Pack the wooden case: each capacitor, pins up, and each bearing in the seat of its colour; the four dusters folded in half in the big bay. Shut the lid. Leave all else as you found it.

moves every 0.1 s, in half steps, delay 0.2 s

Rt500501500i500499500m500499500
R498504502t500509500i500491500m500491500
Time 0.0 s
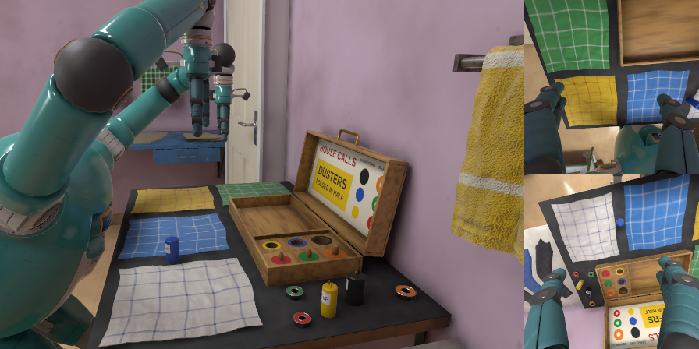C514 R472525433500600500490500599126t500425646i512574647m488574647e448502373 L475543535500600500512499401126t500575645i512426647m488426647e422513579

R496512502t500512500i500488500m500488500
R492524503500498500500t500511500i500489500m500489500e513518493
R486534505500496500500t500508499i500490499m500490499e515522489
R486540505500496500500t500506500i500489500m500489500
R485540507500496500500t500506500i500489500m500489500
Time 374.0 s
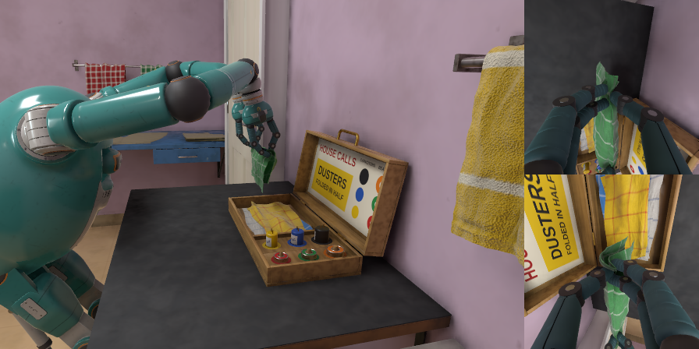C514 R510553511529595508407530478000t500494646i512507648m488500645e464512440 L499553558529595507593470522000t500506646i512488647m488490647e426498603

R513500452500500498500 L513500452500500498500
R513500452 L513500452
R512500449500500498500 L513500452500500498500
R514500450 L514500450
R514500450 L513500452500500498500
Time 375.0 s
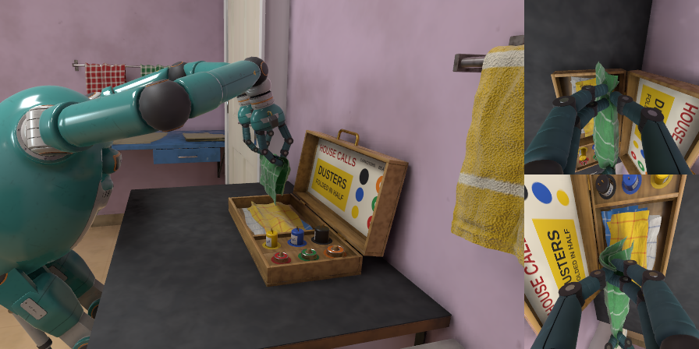C514 R517554484531595508408532478000t500494646i512507648m488500645e457514419 L506554531531595508592468522000t500506646i512488647m488490647e435500579

R512502458 L512500458500500498500
R509500463500500498500 L509500465
R507500473 L507500475500500498500
R505500483 L505498483
hold
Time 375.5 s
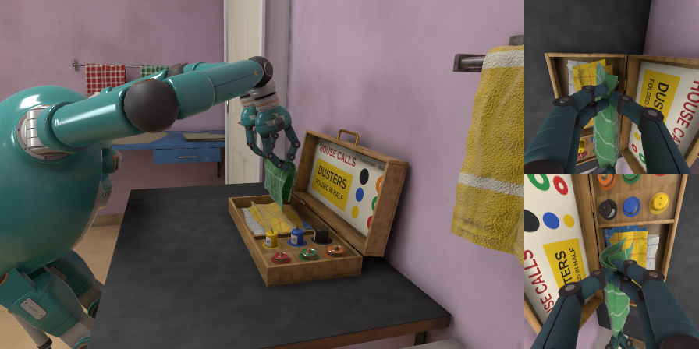C514 R520554473533594508408534478000t500494646i512507648m488500645e453514413 L509554520532594508592467522000t500506646i512488647m488490647e436502567

R500500498
hold
hold
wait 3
R506500501500500498500 L506502501500500498500
R514502503 L514502503
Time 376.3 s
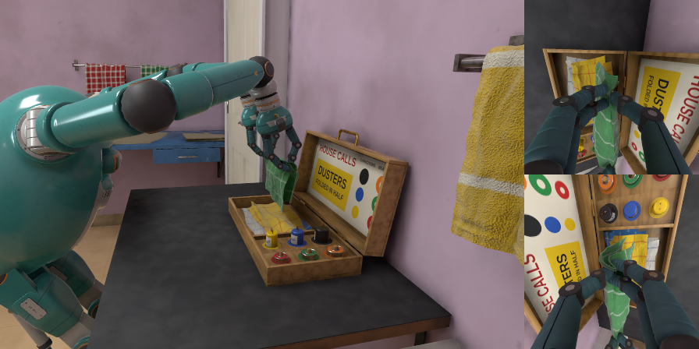C514 R520554472533594508408534479000t500494646i512507648m488500645e453514413 L509553519532594508592467522000t500506646i512488647m488490647e436503566

R524506504501500496500 L522504504501500496500
R529508506501500494500 L528506505501500494500
R531508508501500494500 L531506506501500494500
R533506508501500494500 L531506506501500494500
R533506508501500494500 L531506506501500494500
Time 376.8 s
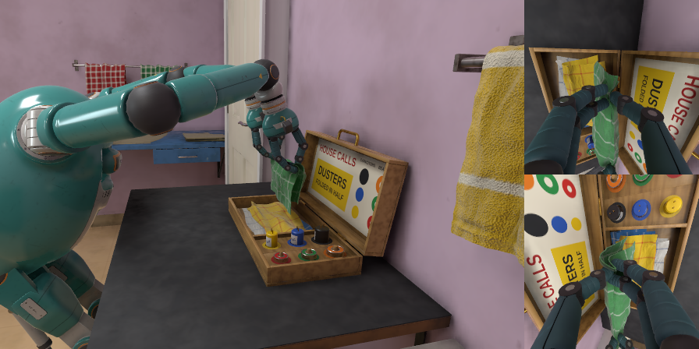C514 R526555474536593509410537479000t500494646i512507648m488500645e455516415 L516554520536593509590463522000t500506646i512488647m488490647e437505563

R533506508501500494500 L531506506501500494500
R531508508501500494500 L529508506501500494500
R529512508 L528510505501500494500
R526518505501500496500 L524518504
R519526506 L520524504500500498500
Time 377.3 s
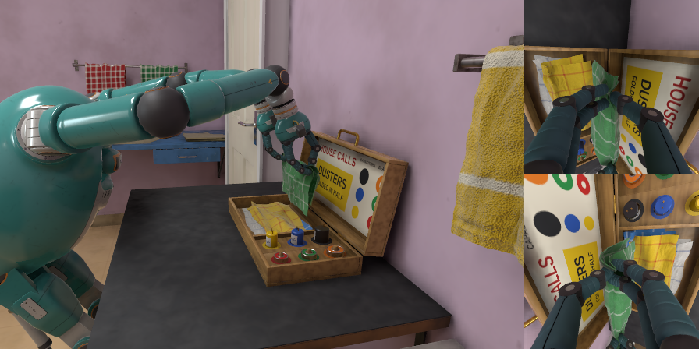C514 R535557476540591510411541479000t500494646i512507648m488500645e458518420 L524557522540591510588458521000t500506646i512488647m488490647e438510557

R516528503501500496500 L516526503501502496500
R512528502 L512528502
R502528502e500504498 L502528500
R492528499500500502500 L490526498500500502500
R483524495 L482526497
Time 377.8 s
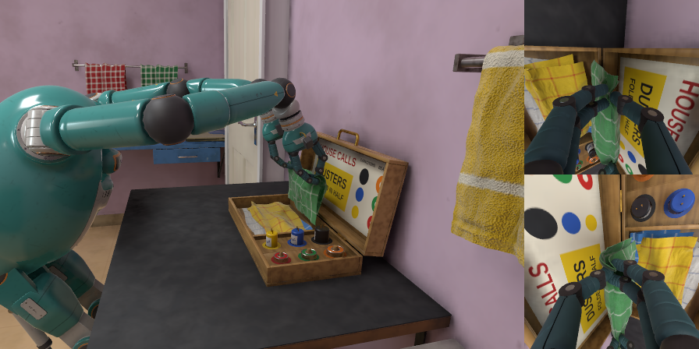C514 R539565477542590510412543479000t500494646i512507648m488500645e459521421 L527564523542590510588457520000t500506646i512488647m488490647e439515555

R479526494499500504500 L478528496499500504500
R477524494 L476526496
R476526496499500504500 L476524496499500504500
R476526496 L476524496499500504500
R479524494499500504500 L476524496499500504500
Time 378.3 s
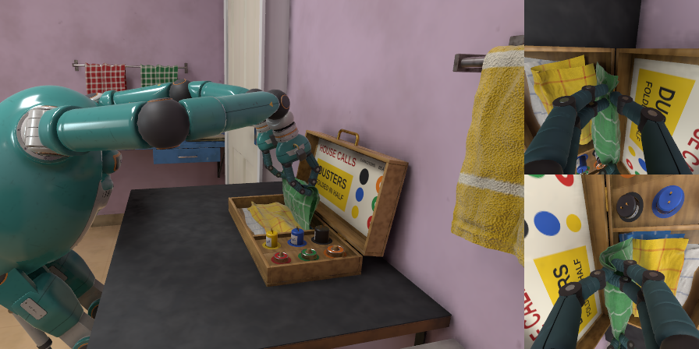C514 R533572475540591510411541479000t500494646i512507648m488500645e457523417 L522571521540591509589459521000t500506646i512488647m488490647e439515562

R477526494499500504500 L476524496499500504500
R477524494499500504500 L477524494499500504500
R475524493499500504500 L475524493499500504500e500496508
R475524493499500506500 L474524495499498506500
R474522495499500506500 L474522495499498506500
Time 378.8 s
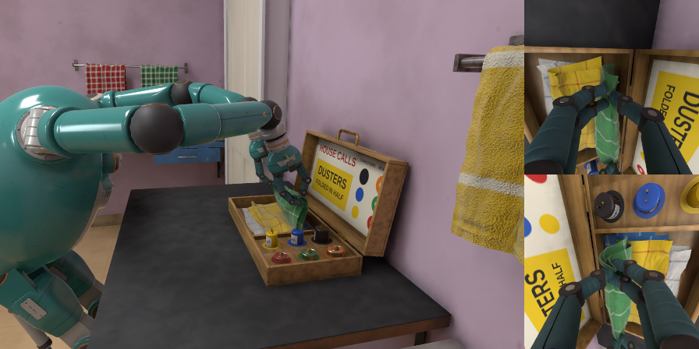C514 R527578474537592509410538479000t500494646i512507648m488500645e455525413 L515578520537593509590462521000t500506646i512488647m488490647e440515565

R475522493499500506500 L474522495499500506500
R475522493 L474522495
R475522493499500504500 L473522493497500506500
R475522493499500506500 L472522495497500506500
R475522493499500508500 L474522495499500506500
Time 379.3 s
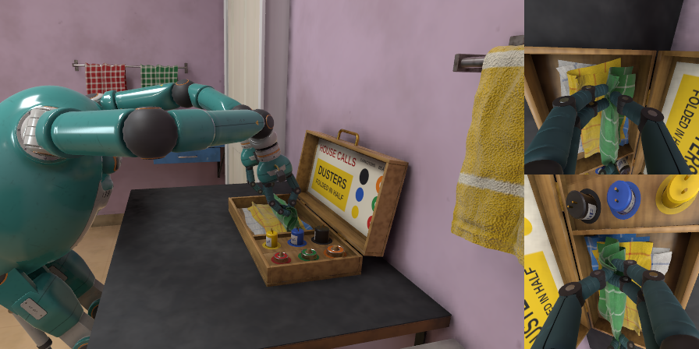C514 R520584472533594508408534478000t500494646i512507648m488500645e453526410 L508584518533594508592467522000t500506646i512488647m488490647e440515568

R475520493497500507500 L475520493499500508500
R473518493497500507500 L473518493499500508500
R476516496499500506500 L474516495499500506500
R480514496499500506500 L480514496499500506500
R485512495 L486510497
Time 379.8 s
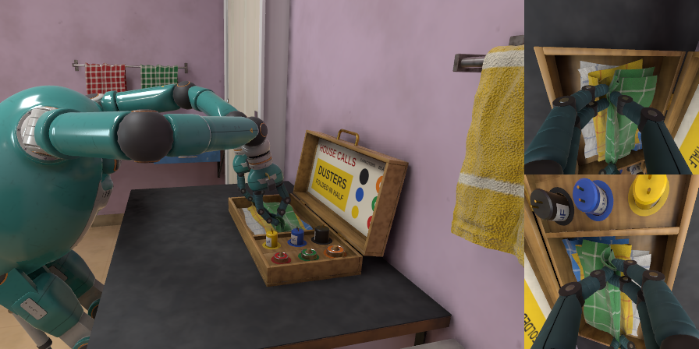C514 R513590470527596507407528478000t500494646i512507648m488500645e452527407 L501589516527596506593472522000t500506646i512488647m488490647e440516570

R490508498500500502500 L490506498499500504500
L494504499
hold
hold
hold
R494496497t500505498i500495498m500501500 L498498500t500494497i500504498m500505498
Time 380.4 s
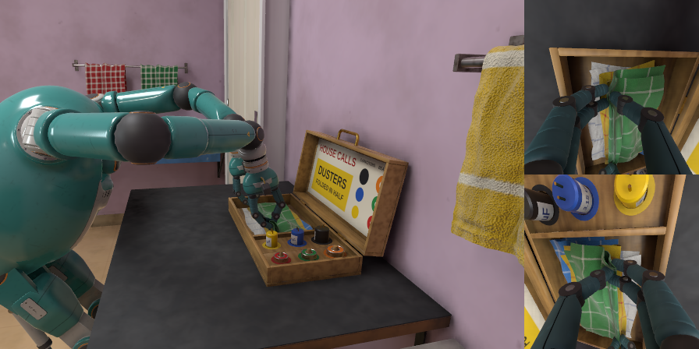C514 R510592470525597506406526478000t500494646i512507648m488500645e451528407 L499591516524597506594475522000t500506646i512488647m488490647e440517570

R489494496500500502500t500495499i500503499m500509501e496488497 L494496499t500504499i500498499m500498499
R489492496t500485500i500512499m500515501 L492494499500500502500t500515499i500492499m500490499
R490492498500500502500t500483499i500515499m500521501 L494494499t500518499i500490500m500487499
R488494498t500486500i500513500 L494494499500500502500m500489500
R490492498500500502500t500493500 L494492499500500502500t500507500
R490490498 L492490499i500498500
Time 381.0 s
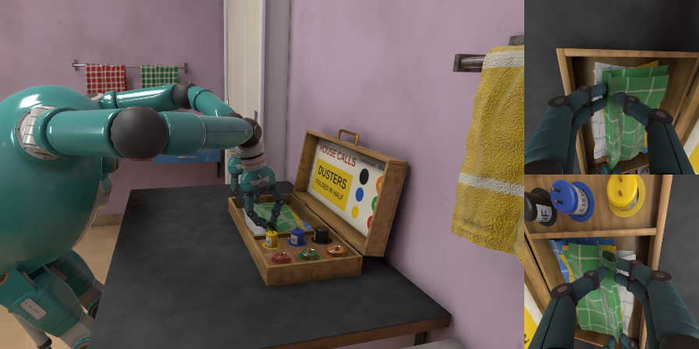C514 R508590469524597506406524477020t500480645i512518646m488516646e450525405 L497590516523597506594476522022t500520645i512480646m488481646e440516571

R490490498499500504500 L492490499500500502500
R490488498 L492488499
R492488499 L494490497500500502500
R492488499500500502500 L494490497500500502500
R492490499 L494490499500500502500
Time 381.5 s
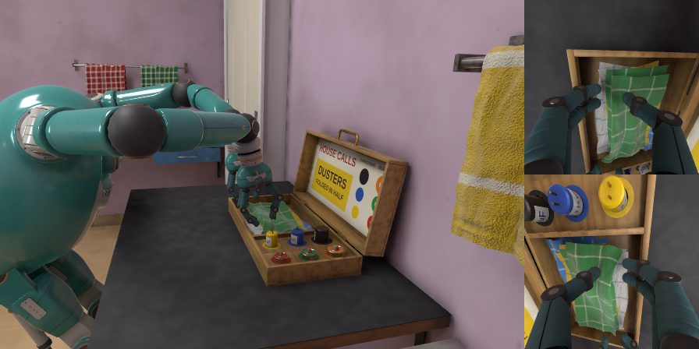C514 R505587468522597505405522477030t500476646i512523647m488523646e449524405 L495587515522597505595477523030t500524645i512477646m488477646e440514571

R492490499500500502500 L494488499500500502500
R492490499 L492490499500500502500
R494492497
hold
R500500500
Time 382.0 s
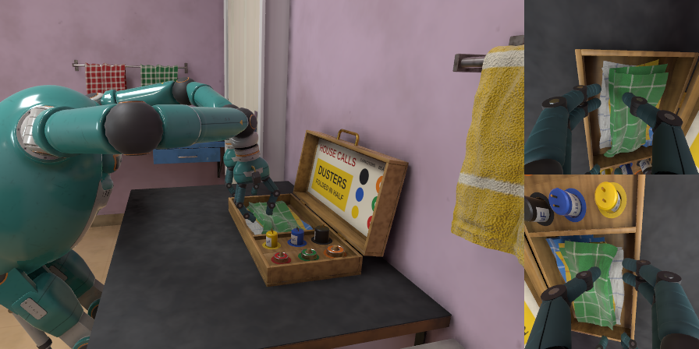C514 R503584468520598505405521477030t500476646i512523647m488523646e448523404 L493584515520598505595479523030t500524645i512477646m488477646e439513572

hold
Rt500496500i500504500m500504500 L500498502
R500490500500500498500t500495500i500505500m500505500 L495490507
R502476502501500492500 L487478514
R502458502503500486500 L479464523
R501448504503500482500 L474454530
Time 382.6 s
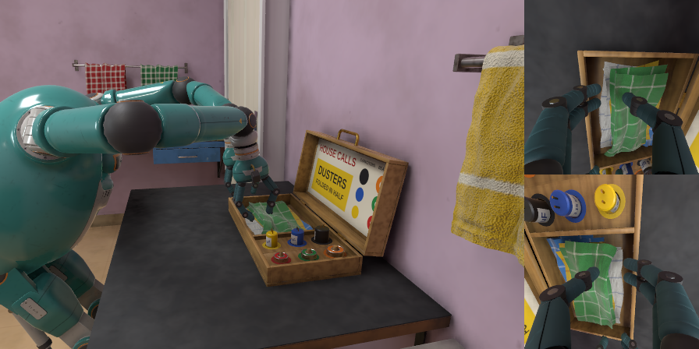C514 R503583468522598506405522477037t500472646i512526647m488526647e448522403 L492583516520598505595479523030t500524645i512477646m488477646e439511574

R501442504506500481500 L471450533
R503444505505500483500 L469452535500500502500
R507446503503500482500 L467458536
R509448506503500484500 L464466540
R513452507505500487500 L459476545
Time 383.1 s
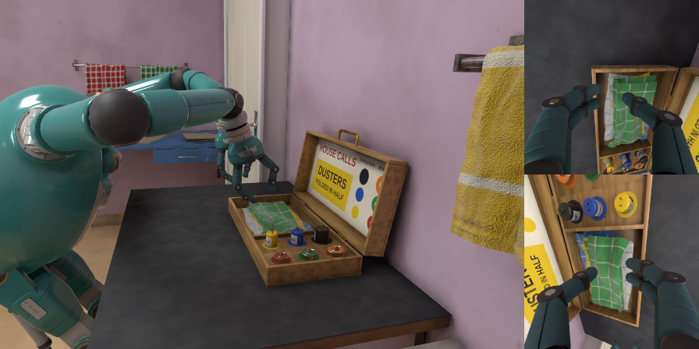C514 R504568469537592509410538479040t500471646i512528647m488528647e444517400 L485570524520598505595479523030t500524645i512477646m488477646e434502586

R517454507504500489500 L456486549
R519456510502500490500 L456490549e470478553
R519456510502500490500e504488509 L456492551
R519458510502500488500e501484506 L454492550
R519458508502500488500 L454492550
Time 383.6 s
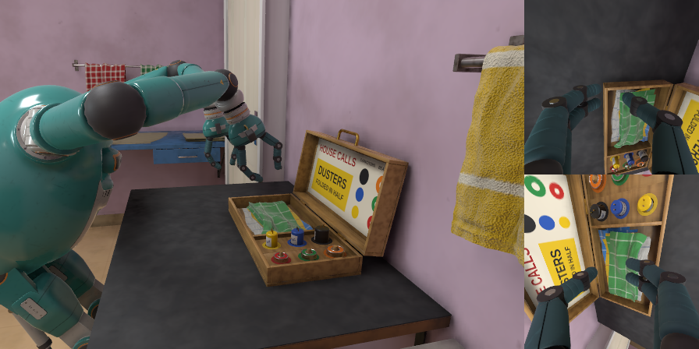C514 R508555471548587512415549480040t500471646i512528647m488528647e444514401 L473565537520598505595479523030t500524645i512477646m488477646e426496601

R521458508502500490500 L456490549
R521458508502500490500 L456492551
R519458510502500488500 L456492551
R519458510504500489500 L454492550
R519458510504500491500 L454492548
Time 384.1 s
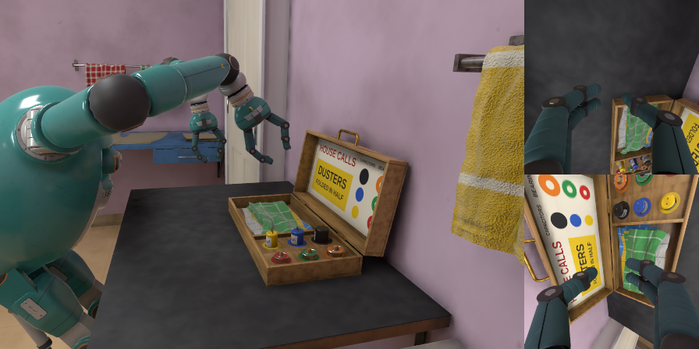C514 R514543474556582514421558481040t500471646i512528647m488528647e445512403 L461563551520598505595479523030t500524645i512477646m488477646e416495616

R519458508502500490500 L456492549
R519456508502500488500 L456492551e445496545
R519458510502500488500 L456492551
R517462509502500490500 L459492543
R515468507501502492500 L467494534
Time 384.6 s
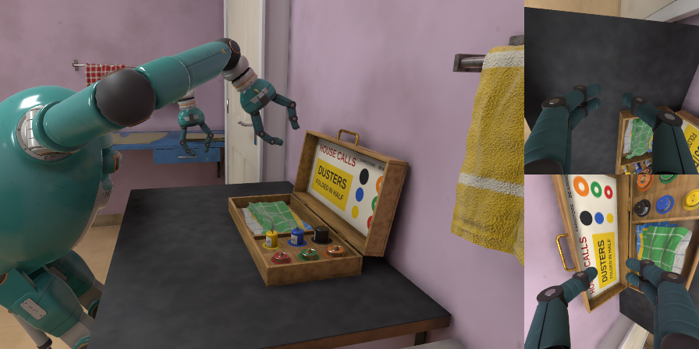C514 R519532476564575516427566483040t500471646i512528647m488528647e447510406 L449561565520598505595479522030t500524645i512477646m488477646e401494629

R511478504501500494500 L477496526
R507486503501500496500 L485496517
L492498509
R500498500
hold
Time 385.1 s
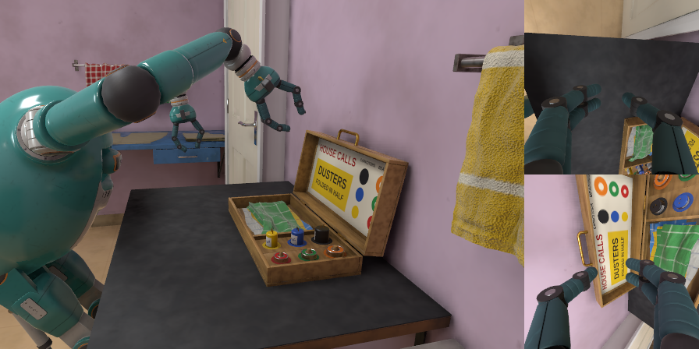C514 R522525478568571516431570484040t500471646i512528647m488528647e448509408 L442559572520598505595479522030t500524645i512477646m488477646e393496634

hold
R510502502t500505500i500495500m500496500
R519504506t500512500i500488500m500488500
R533506510m500488500
R542506512t500507498i500494499m500494499
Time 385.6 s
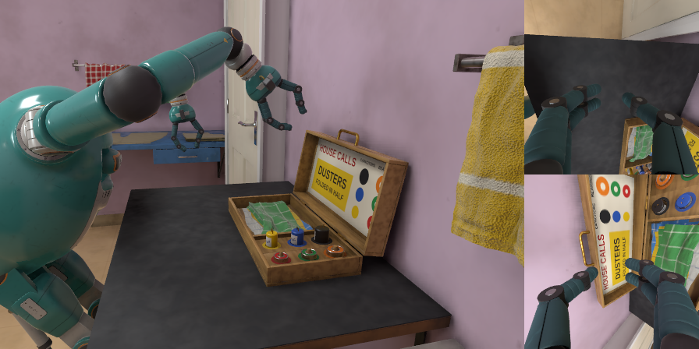C514 R524525478568571516431570484031t500476646i512523647m488524647e449509409 L441560572520598505595479522030t500524645i512477646m488477646e393496634

R549508511t500503500i500497500m500497500
R546508513500500498500t500506498i500495499m500496499e518502526
R546506513t500513496i500490497m500490497e517500528
R546504513t500502499i500498499m500498499
R548508513t500496502i500503501m500502501
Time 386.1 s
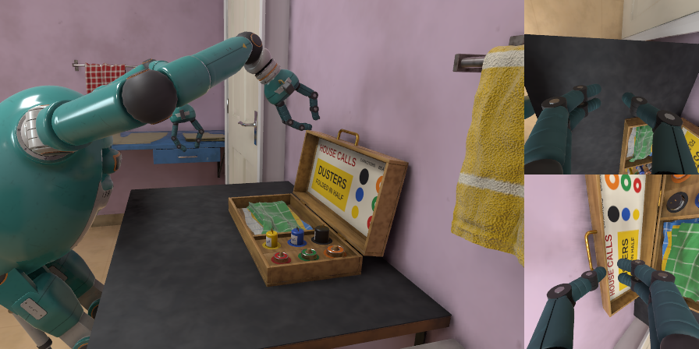C514 R537527481568571517431570484008t500488644i512513646m488514645e454510416 L442559572520598505595479522030t500524645i512477646m488477646e393496634

R548506513i500505502
R546506513
R544504512
R541504512t500499500
R535504511
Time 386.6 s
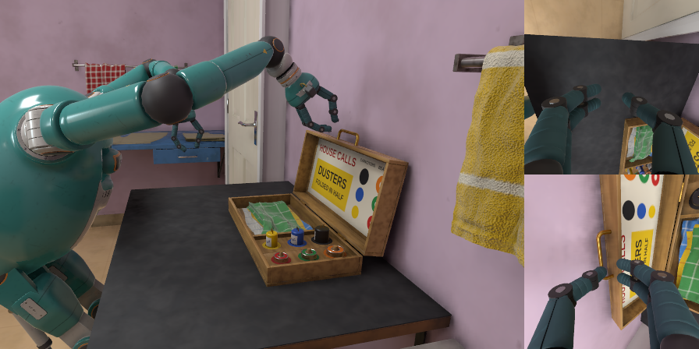C514 R550529485568571517431570484014t500484645i512515647m488515646e459512426 L442560572520598505595479522030t500524645i512477646m488477646e393496634

R525504507
R518502503
hold
R502500500
hold
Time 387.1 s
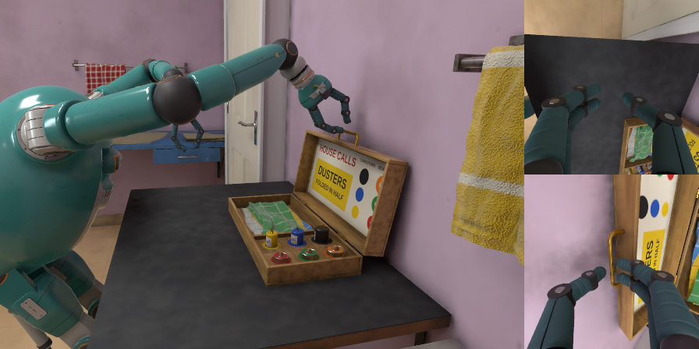C514 R556530487568571517431570484015t500484645i512515647m488515646e462513432 L442560572520598505595479522030t500524645i512477646m488477646e393496634

hold
R502504500
R506506501
R510510502
R512512502
R511514504
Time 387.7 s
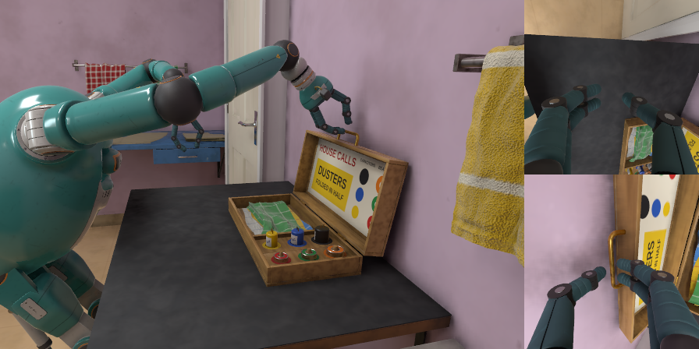C514 R557531487569571517431571484015t500484645i512515647m488515646e462513433 L442560572520598505595479522030t500524645i512477646m488477646e393496634

R511512504
R512510502
R510510502
R508508501
hold
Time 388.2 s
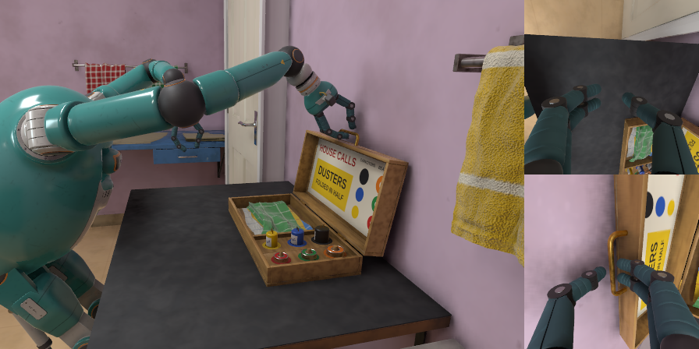C514 R560534487569571517431570484015t500484645i512515647m488515646e463515435 L442560572520598505595479522030t500524645i512477646m488477646e393496634

R502502500
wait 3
Rt500505500i500495500m500496500
hold
Rt500505500i500495500m500495500
Rt500505500i500495500m500495500
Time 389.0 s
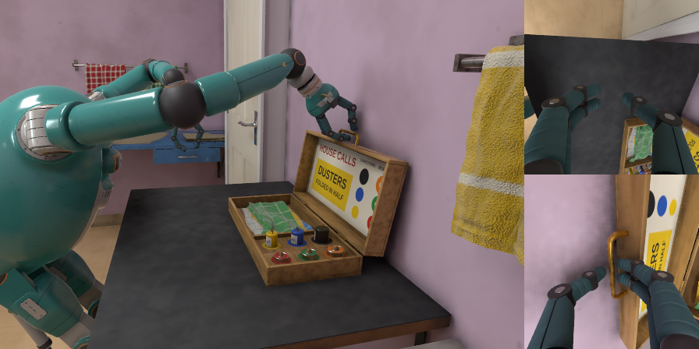C514 R561535488569571517431571484011t500486645i512514647m488514646e463515436 L442560572520598505595479522030t500524645i512477646m488477646e393496634

Rt500505500i500500499m500498500
Rt500502499i500497499m500498499
Rt500508495i500492496m500493496
Rt500514492i500486494m500488494
Rt500515492i500486494m500487494
hold
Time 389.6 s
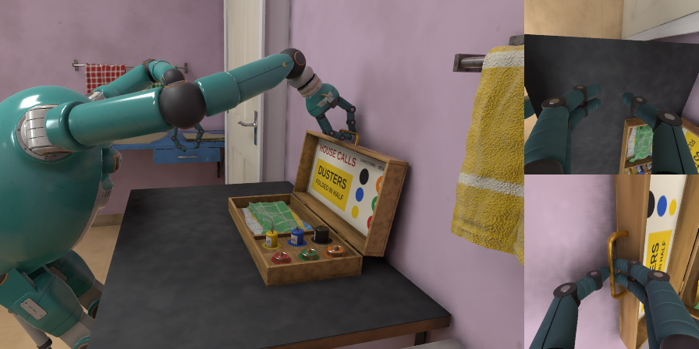C514 R561535488568571516431570484003t500491645i512510646m488510646e463515436 L442560572520598505595479522030t500524645i512477646m488477646e393496634

Rm500488495
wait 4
R498496500
hold
R498496500
hold
hold
R492496499
R486494497
R478492496
R473492493
R471492492
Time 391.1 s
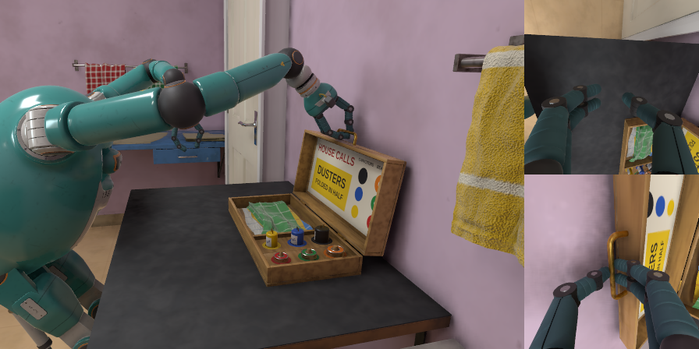C514 R558534487569571516431571484002t500491644i512510646m488510646e463515433 L442560572520598505595479522030t500524645i512477646m488477646e393496634

R471492494e491492474
R471494494e488490475
R469492492
R469494492
R469496494
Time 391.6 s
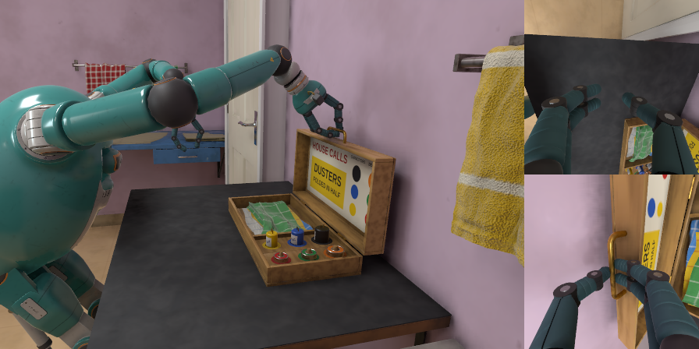C514 R551533485569571516431571484002t500491644i512511647m488511646e460513425 L442560572520598505595479522030t500524645i512477646m488477646e393495634

R469496494
R469496494
R469498494
R469500494t500512494i500485493m500486494
R469500494
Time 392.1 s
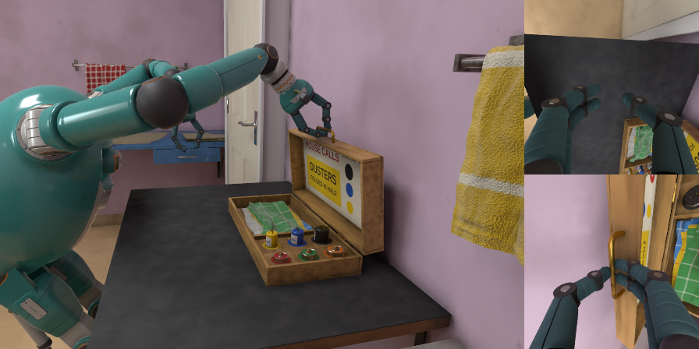C514 R543532483569571516431571484002t500492644i512511647m488511646e456513419 L442560572520598505595479522030t500524645i512477646m488477646e393495634

R471500494
R471502494500500502500
R469502494
R469504494
R469504494
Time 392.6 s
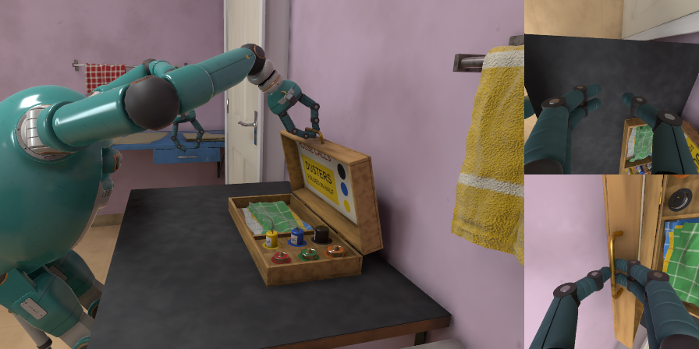C514 R535533481569571516431570484002t500492644i512511647m488511646e453513413 L442560572520598505595479522030t500524645i512477646m488477646e393495634

R471504494
R471504494
R472504497
R476504498
R484502499
